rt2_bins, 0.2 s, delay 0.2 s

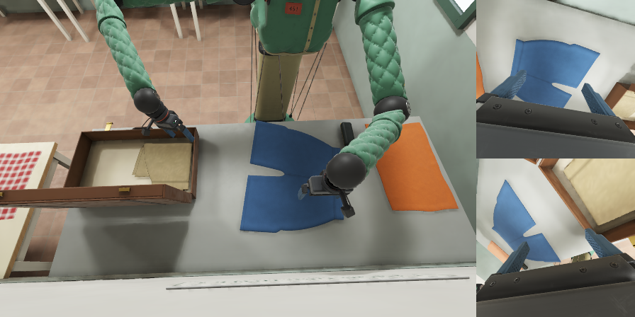R 598 -528 1094, 15 36 -92, -44 -81 -39, 110. L 895 -29 1185, 0 0 -100, 0 -100 0, 110. Base. Camera 1096 -283 1894, -44 -1 -90, 2 100 -2

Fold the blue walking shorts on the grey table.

0 131 161 118 160 142 95 0 128 128 128 128 128 128 0 128 128 128
